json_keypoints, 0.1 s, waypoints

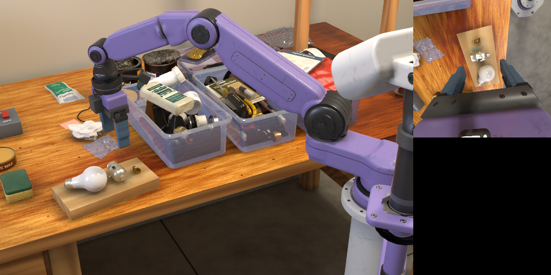R 632 -92 163, -2 -5 -100, -78 62 -1, 78. Camera -4 1013 876, 30 -81 -50, -94 -33 -2
{"arm": {"points": [634.9, -86.0, 282.5, 670.1, -122.5, 163.3, 593.7, -61.7, 162.1]}}

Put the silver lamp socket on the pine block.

{"arm": {"points": [617.8, -81.5, 312.5, 654.4, -119.4, 193.2, 574.4, -55.7, 192.2]}}
